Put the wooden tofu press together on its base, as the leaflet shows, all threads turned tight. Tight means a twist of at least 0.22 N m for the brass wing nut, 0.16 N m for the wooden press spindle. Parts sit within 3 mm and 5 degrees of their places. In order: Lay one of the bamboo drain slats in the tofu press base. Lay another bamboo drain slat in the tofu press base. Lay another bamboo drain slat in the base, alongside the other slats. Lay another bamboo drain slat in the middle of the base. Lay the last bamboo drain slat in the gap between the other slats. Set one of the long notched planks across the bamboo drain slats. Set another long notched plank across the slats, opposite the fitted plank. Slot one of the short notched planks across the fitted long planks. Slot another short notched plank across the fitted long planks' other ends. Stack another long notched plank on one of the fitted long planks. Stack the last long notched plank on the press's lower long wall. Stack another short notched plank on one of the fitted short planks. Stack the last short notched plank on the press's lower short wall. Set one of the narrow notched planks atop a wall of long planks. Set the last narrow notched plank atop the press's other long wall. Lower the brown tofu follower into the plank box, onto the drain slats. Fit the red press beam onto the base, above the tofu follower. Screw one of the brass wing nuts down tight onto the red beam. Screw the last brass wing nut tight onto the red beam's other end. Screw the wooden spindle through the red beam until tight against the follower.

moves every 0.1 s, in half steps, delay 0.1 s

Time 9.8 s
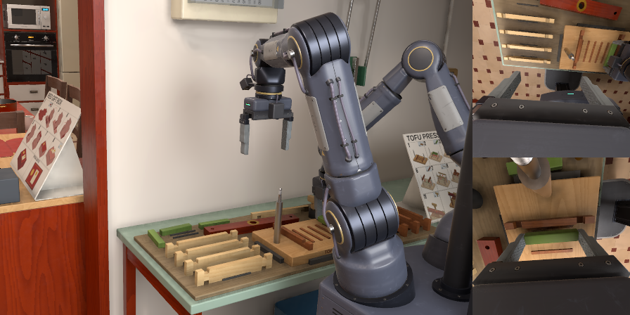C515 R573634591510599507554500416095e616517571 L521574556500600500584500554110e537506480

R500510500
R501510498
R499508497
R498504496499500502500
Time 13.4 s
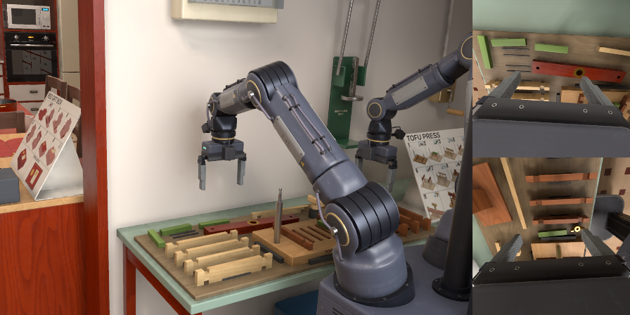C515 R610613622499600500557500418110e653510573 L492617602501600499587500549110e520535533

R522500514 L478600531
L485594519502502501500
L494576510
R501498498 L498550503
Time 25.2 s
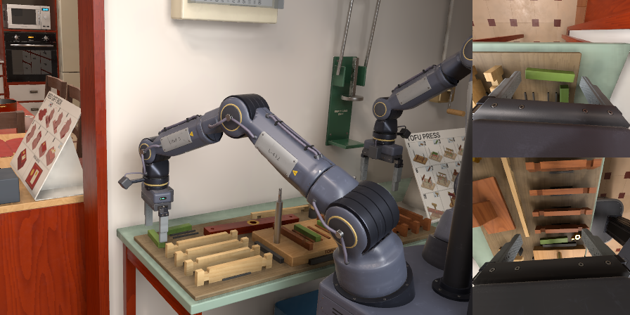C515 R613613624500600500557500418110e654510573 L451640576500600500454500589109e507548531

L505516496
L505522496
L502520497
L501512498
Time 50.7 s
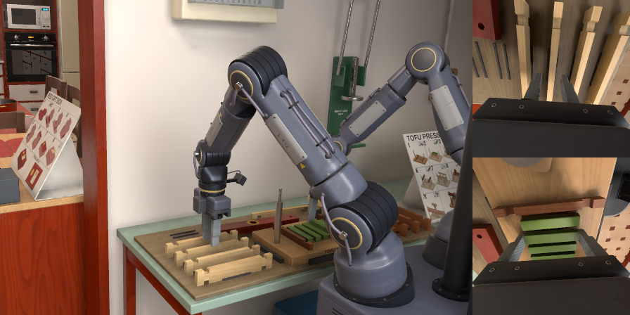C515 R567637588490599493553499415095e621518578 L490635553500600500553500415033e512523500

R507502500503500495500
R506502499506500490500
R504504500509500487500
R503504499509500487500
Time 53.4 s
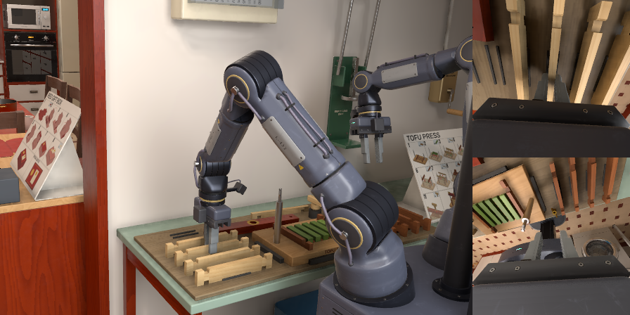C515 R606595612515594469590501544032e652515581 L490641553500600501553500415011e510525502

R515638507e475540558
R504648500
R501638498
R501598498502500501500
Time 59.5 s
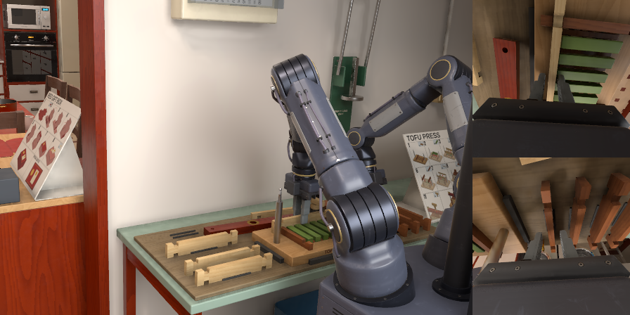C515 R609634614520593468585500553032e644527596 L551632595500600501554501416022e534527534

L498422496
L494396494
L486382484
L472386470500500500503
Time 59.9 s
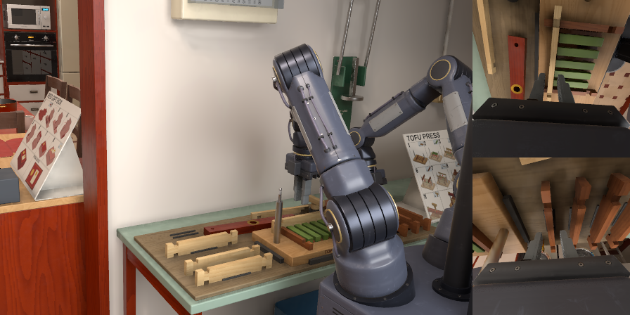C515 R609634614520593468585500553032e644527596 L550614594500600501554501416022e534520525

L453402451
L433420434498500499504
L421448419
L413472414497500501506
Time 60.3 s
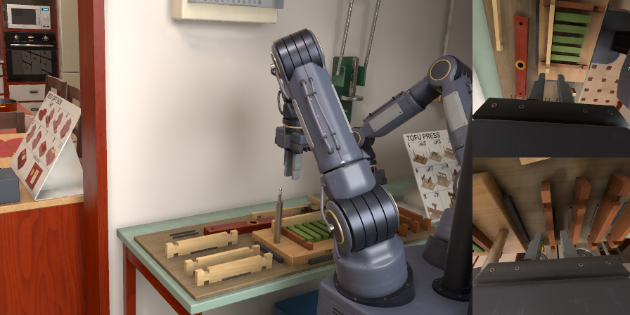C515 R609634614520593468585500553032e644527596 L535596579501600501554501416022e531513507

L409490409
L405500407499500502508
L405508404
L408516406
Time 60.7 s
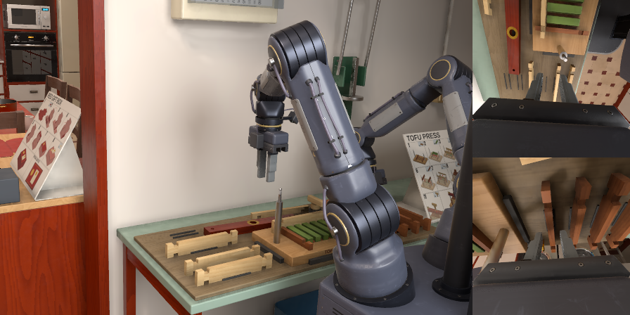C515 R609634614520593468585500553032e644527596 L516597560500600501553501416030e529510490

L412534411
L414556415
L433586431
L451608447499500502503
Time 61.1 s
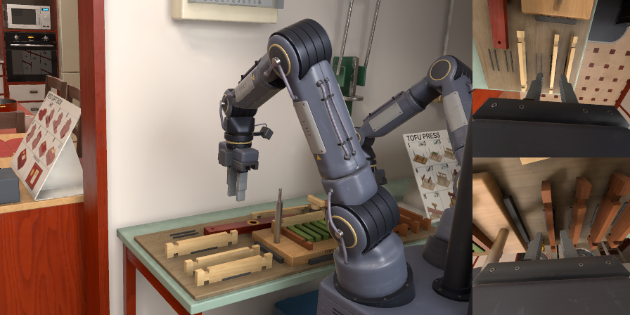C515 R609634613520593468585500553032e644527596 L501608546500600501554500416030e528510483

L471622467
L486618484
L497592493500500500500
L499558497500500500503
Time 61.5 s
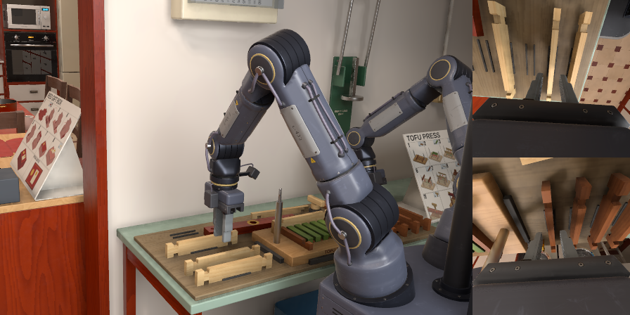C515 R609634614520593468585500553032e644527596 L497631541501600500553500415033e518516492

L503526499
hold
hold
hold
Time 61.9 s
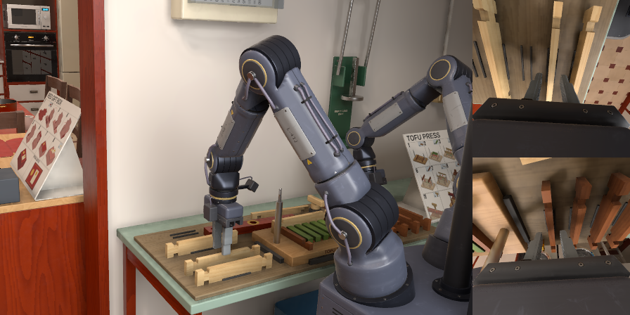C515 R609634614520593468585500553032e644527596 L497635542500600500553500415033e517517494

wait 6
L503512499
L503524499
L504528498
L501526498
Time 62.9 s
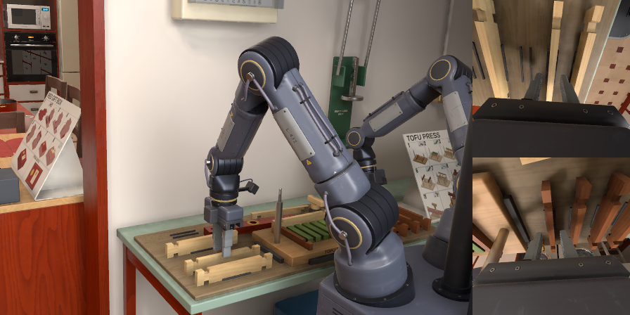C515 R609634614520593468585500553032e644527596 L497638542500600500553500415033e515519496

L501516498
hold
L501498498
L501498498502500501467
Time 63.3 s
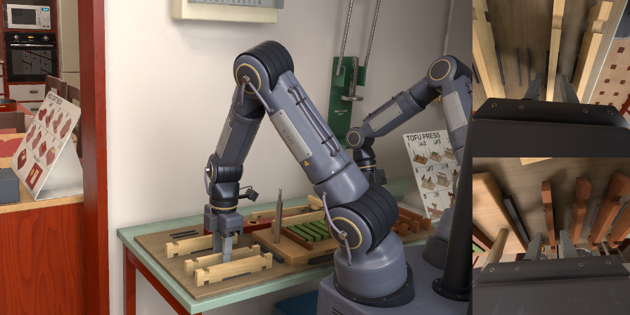C515 R609634614520593468585500553032e644527596 L497641542500600500553500415033e514520497

hold
hold
hold
hold
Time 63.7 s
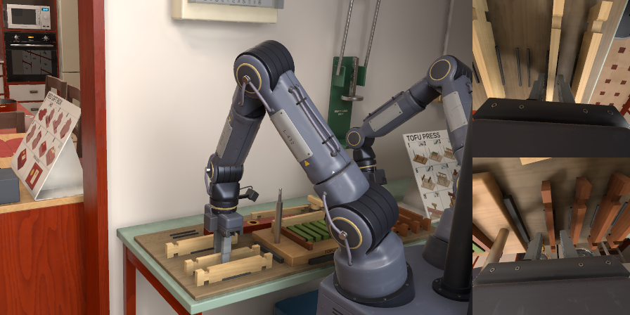C515 R609634614520593468585500553032e644527596 L497641542500600501553500415012e514520497

hold
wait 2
L501478498
L501454498
L503420499
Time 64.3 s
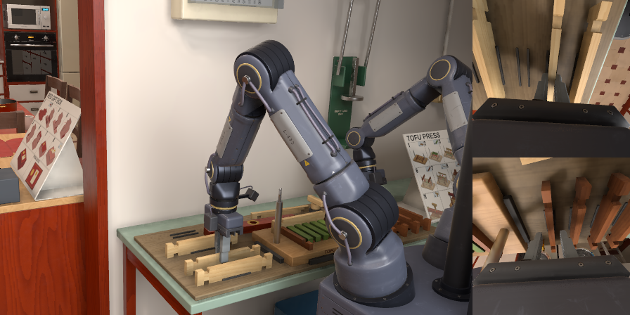C515 R609634614520593468585500553032e644527596 L497637541500600501553501415011e516518494

L503396499
L500380500
L503378499
L508378503
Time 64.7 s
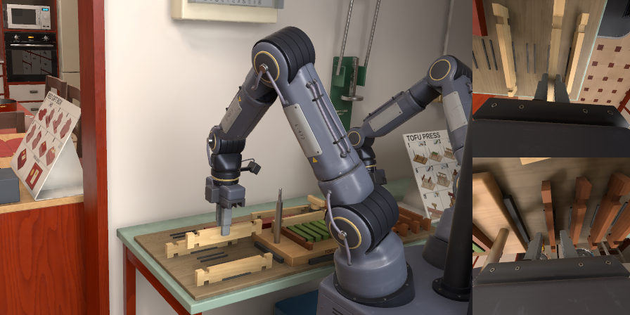C515 R609634613520593468585500553032e644527596 L497617541500600501553501415011e526511483

L517378506
L541394517
L568414527
L596452540
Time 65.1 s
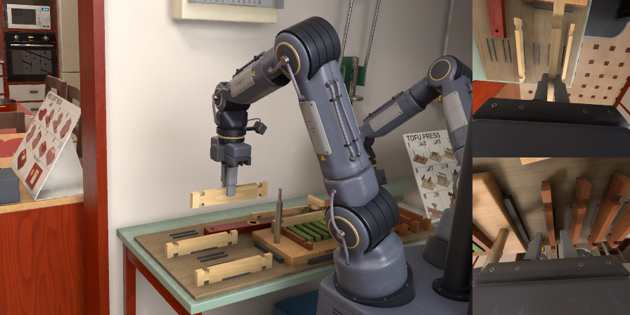C515 R609634613520593468585500553032e644527596 L503594544500600501553501415011e533508476

L610492547
L615524547
L616540548
L616546548
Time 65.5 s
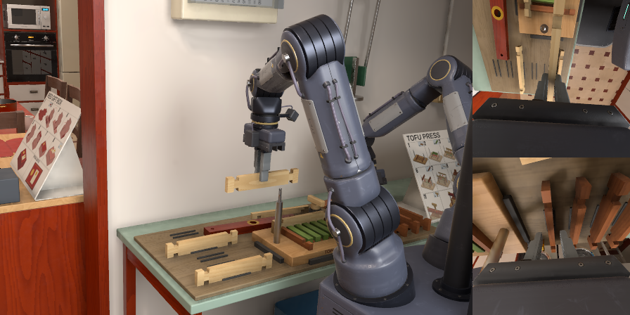C515 R609634614520593468585500553032e644527596 L528595555499600500553500415011e533508482

L613546546
L615548547
L613550546
L604554542
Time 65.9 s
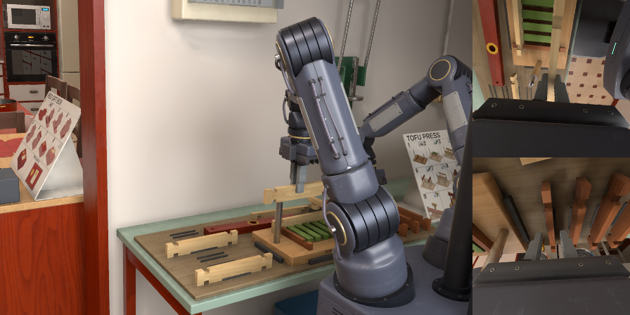C515 R609634614520593468585500553032e644527596 L548603564500600500553500415011e533509498

L594564539
L569576530
L541580517
L518566505
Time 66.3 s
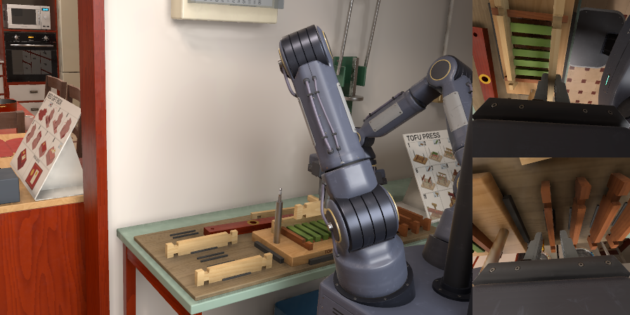C515 R609634614520593468585500553032e644527596 L566618571500600500553500415011e536514516

L506546499
L501528498500500500500
L499516497
L498506499
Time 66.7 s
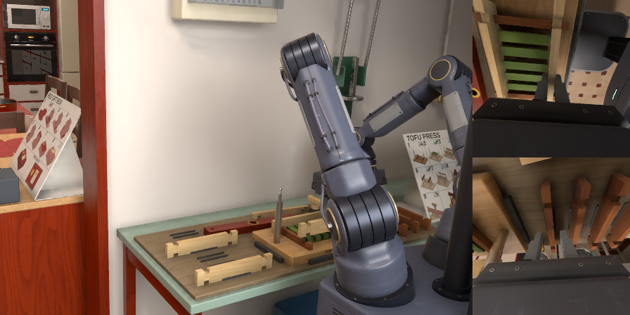C515 R609634614520593468585500553032e644527596 L567627572500600500553500415011e537516521

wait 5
L499500497
hold
hold
hold
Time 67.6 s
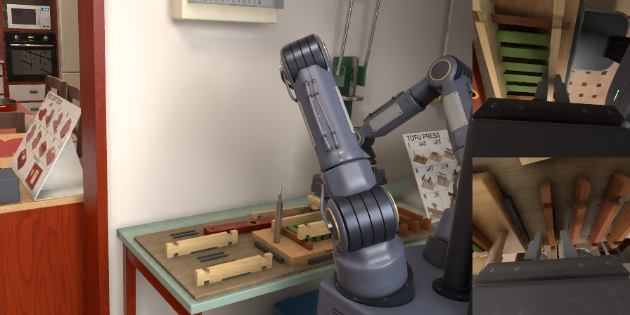C515 R609634614520593468585500553032e644527596 L567628572500600500553500415011e537517522

L499500497
L499506497501500498500
L499510497
L499510497
L499508497
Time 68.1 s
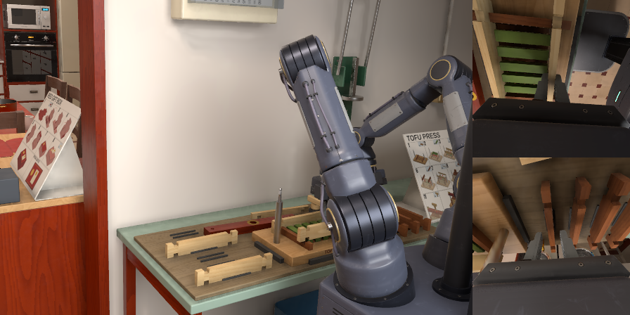C515 R609634614520593468585500553032e644527596 L567630571501600500553500415011e537517522

L499508497
L501510498
L500510500
L501510498
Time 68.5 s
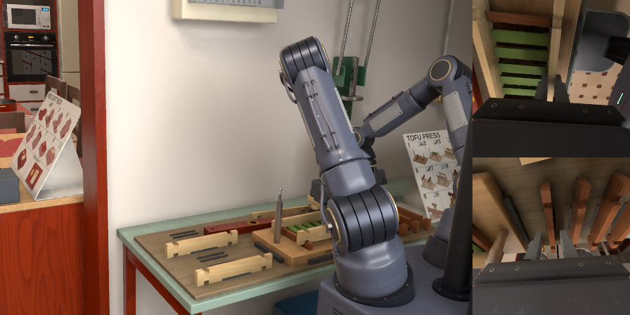C515 R609634614520593468585500553032e644527596 L567632571501600500553500415011e537518524

L501508498
L499508497
L499508497
L499508497500500500511
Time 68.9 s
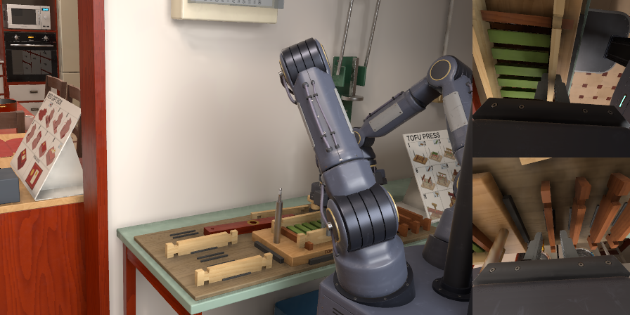C515 R609634614520593468585500553032e644527596 L567634571501600500553500415011e537519525

hold
hold
hold
hold
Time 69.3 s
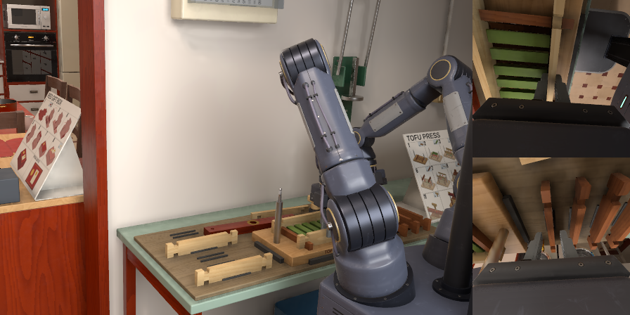C515 R609634614520593468585500553032e644527596 L567634571500600500553500415022e537519526

hold
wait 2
R501510498 L501480498
R501522498 L501456498
R501528498 L498424499
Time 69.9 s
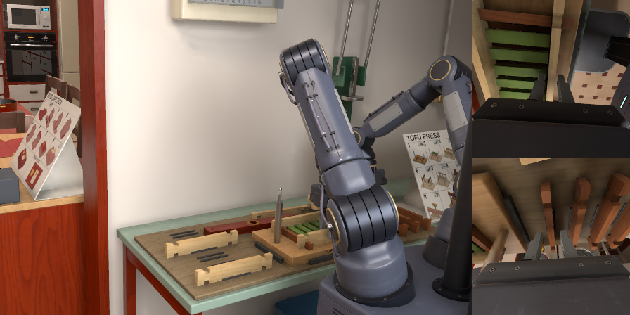C515 R609636614520593468585500553032e643528597 L567630571500600500553500415022e537517523

R499524497500500500468 L494402498
R499514497 L481388497
L465390495500500500503
L442400491
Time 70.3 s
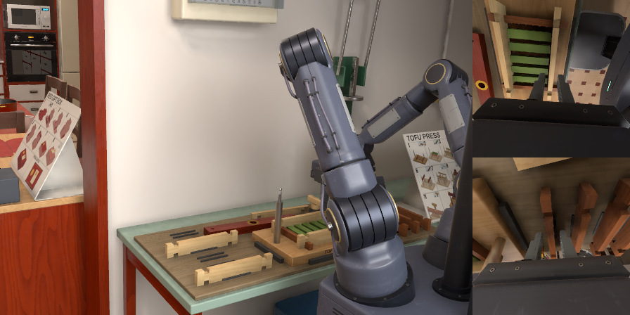C515 R609640614520593468585500553016e642530599 L564612571501600501553500415022e535511508

L420418492
L397440491
L384466488
L374484486
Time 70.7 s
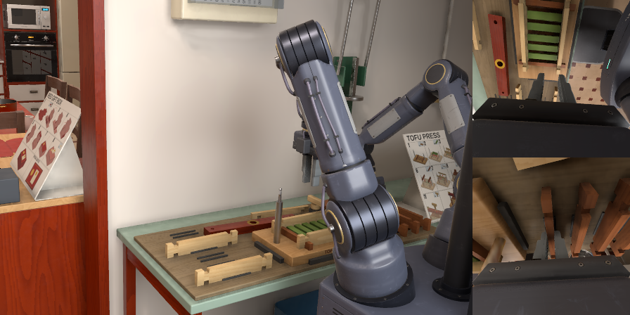C515 R609640614520593468585500553011e642530599 L546597570501600501553500415025e531510497

L373496488499500502503
L373504488
L373506488
L373510488
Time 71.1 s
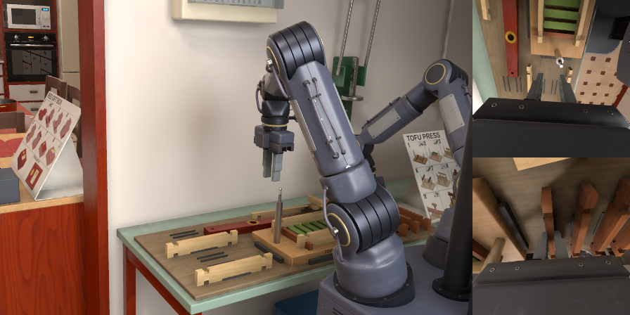C515 R609640614520593468585500553011e642530599 L520596568501600500553500415028e526512494

L373516488500500500503
L382536489
L390560490
L413590492
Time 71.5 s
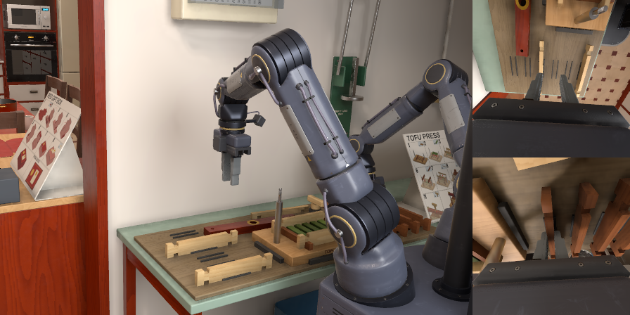C515 R609640614520593468585500553011e642530599 L495602565501600500553499415031e518517497

L435610494
L464618496
L485614498
L498586499
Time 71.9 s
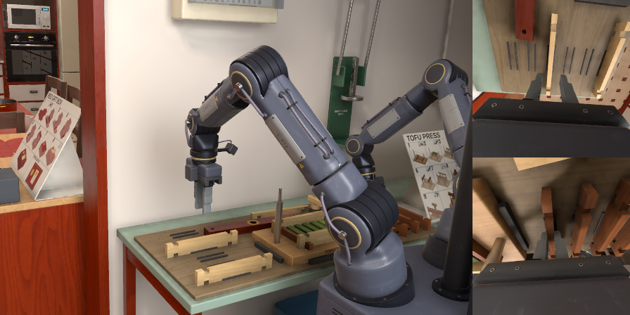C515 R609640614520593468585500553011e642530599 L482624564501600499553499415031e509526504

L503554499
L503526499
hold
hold
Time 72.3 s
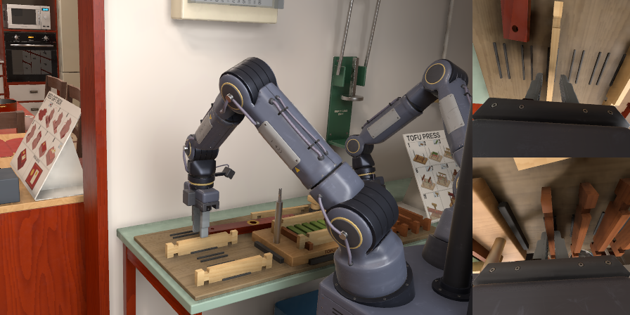C515 R609640613520593468585500553011e642530599 L482635564501600500553499415031e507529507

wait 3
L503498499
hold
L503498499
hold
hold
R501478498
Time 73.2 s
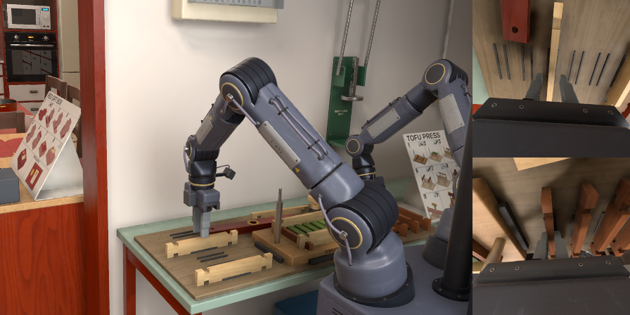C515 R609640613520593468585500553011e642530599 L482635565501600500553499415031e508529507

R501452498
R501416498
R501394498
R501376498
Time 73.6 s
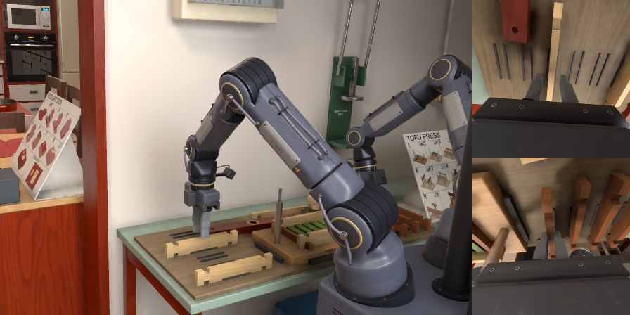C515 R609628614520593468585500553011e646523592 L482635565501600500553499415031e508529507

R502376497
R498372496
R491374492
R473380483
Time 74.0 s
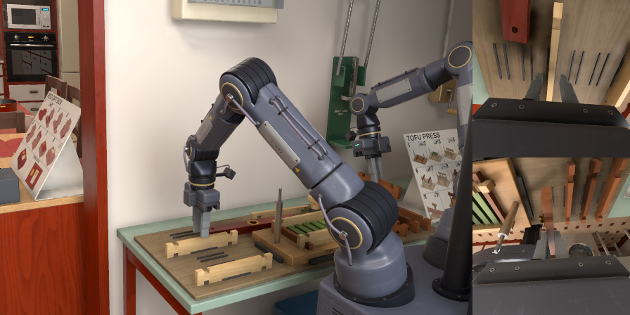C515 R608599613520593469585500553011e651515582 L483635565501600500553499415031e508529507

R452390472
R425426454
R403466443
R402520442
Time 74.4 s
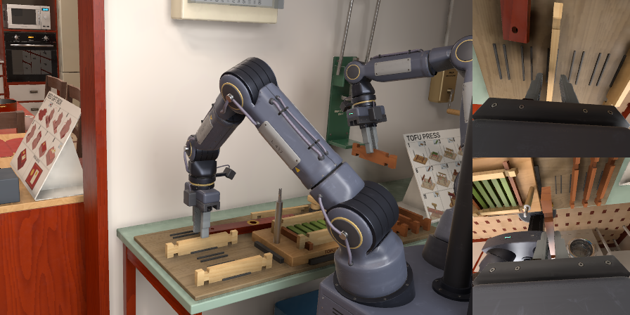C515 R594583605520593468585500553011e646514580 L483635565501600500553499415031e508529507

R410562447
R433598460499500502500e446530532
R457614475
R478622486
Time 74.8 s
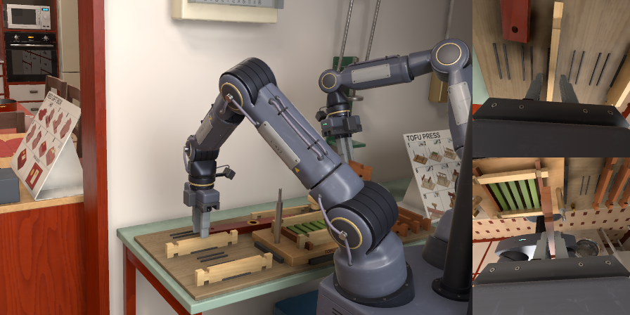C515 R580597597520593468585500553011e635519585 L482635565501600500553499415031e508529507

R490614494
R499586497
R501556498
R503530499
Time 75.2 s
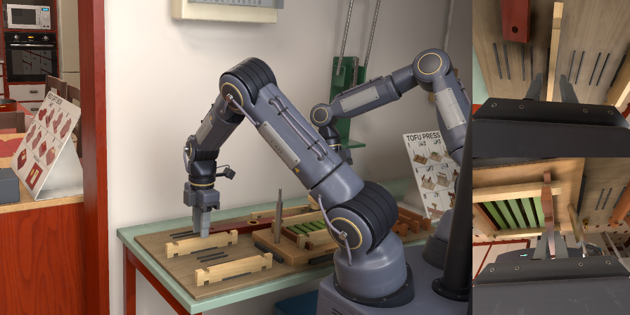C515 R577619596520593468585500553011e629524590 L482635565501600500553499415031e508529507

R503520499
R503508499
hold
hold
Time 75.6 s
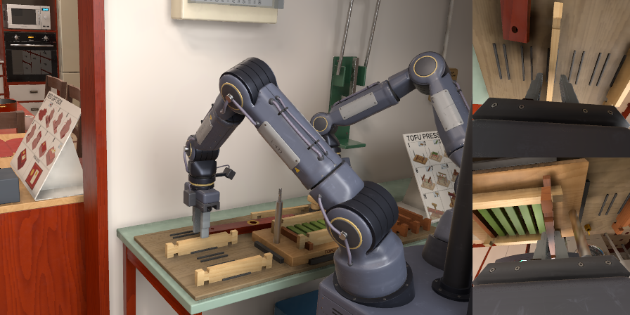C515 R578622596520593468585500553011e628525591 L482635565501600500553499415031e508529507

hold
R501500498
R502506501
R502510501502500501500
R503510499
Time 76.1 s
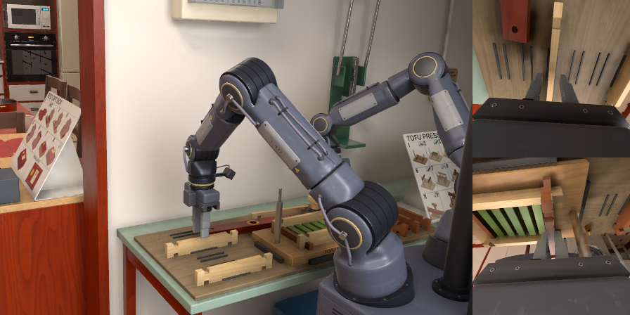C515 R578623596519593469585500553011e628526591 L482635565501600500553499415031e508529507

R502508497
R501510498
R503510499
R503510499
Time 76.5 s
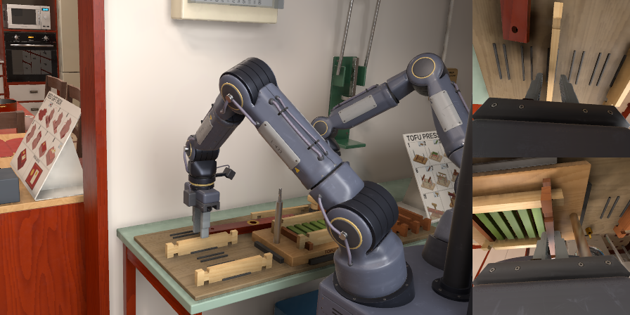C515 R578625596519593469585500553011e627526592 L482635565501600500553499415031e508529507

R501508498
R501510498
R503510499
R503510499
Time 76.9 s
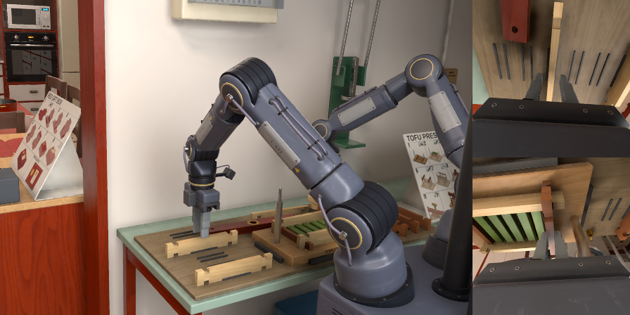C515 R578627596519593469585500553011e627527592 L482635565501600500553499415031e508529507

R501508498500500500511
hold
hold
hold
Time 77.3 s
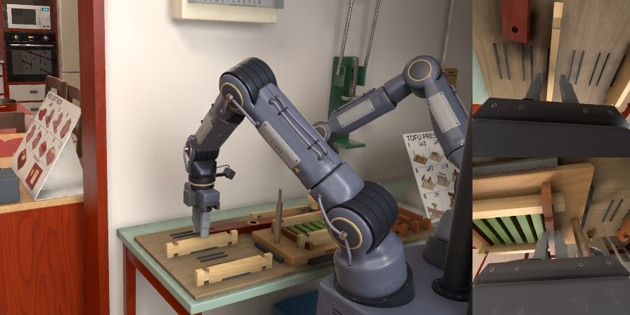C515 R577628596520593468585500553012e626528593 L482635565501600500553499415031e508529507

hold
R503498499
hold
hold
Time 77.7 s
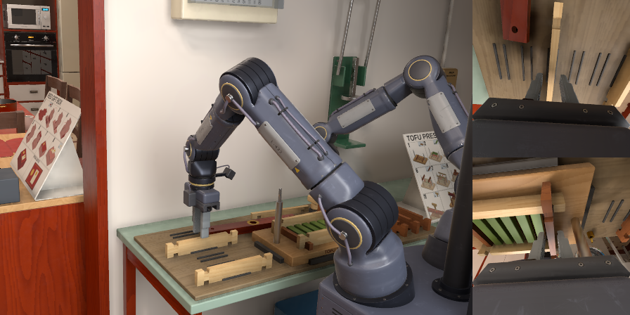C515 R578628596519593469585500553022e626528593 L482635565501600500553499415031e508529507

hold
R501480498
R501456498
R501424498
R503400499
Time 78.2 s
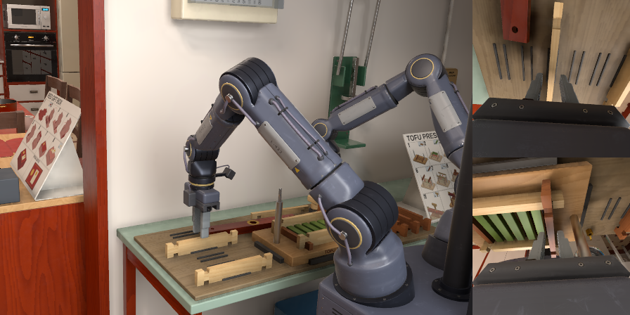C515 R578623596519593469585500553022e629524590 L482635565501600500553499415031e508529507

R503384499
R508382503500500500503
R527398513
R553422529498500499504
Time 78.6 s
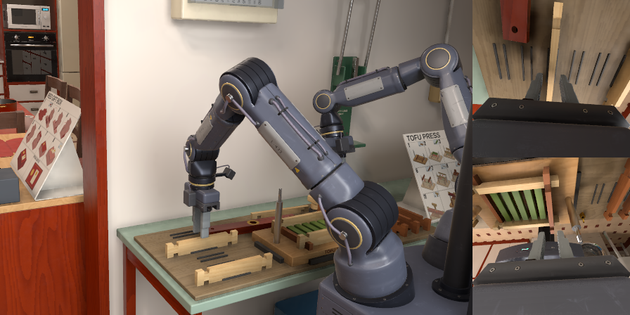C515 R579600596519593469585500553022e636517583 L482635564501600500553499415031e508529507

R580468546
R597504557500500500503 L503498499
R608528562
R608536562
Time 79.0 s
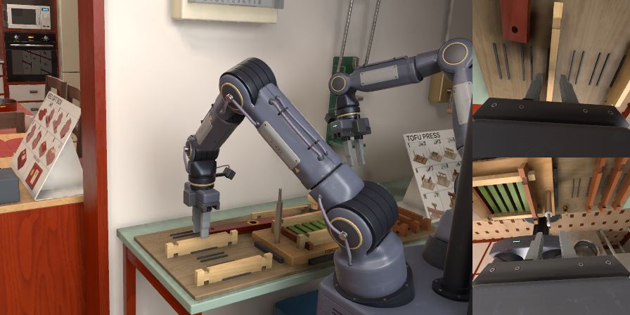C515 R598596608519593469585501553029e647515582 L483635565501600500553499415031e508529507

R603548558499498497500
R596560554499498497503e530516524
R575584543
R551604528
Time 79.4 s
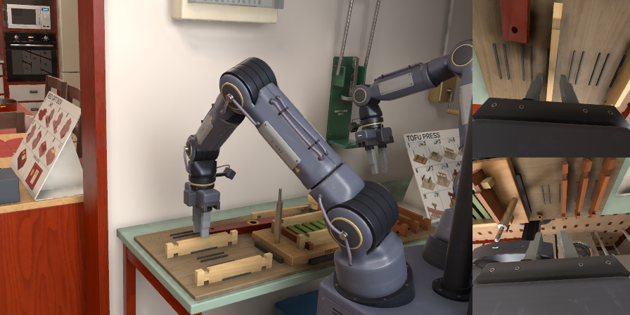C515 R615606618520593468584500554032e653518587 L483635565501600500553499415031e508529507

R523612512
R510610504
R501584498
R501554498
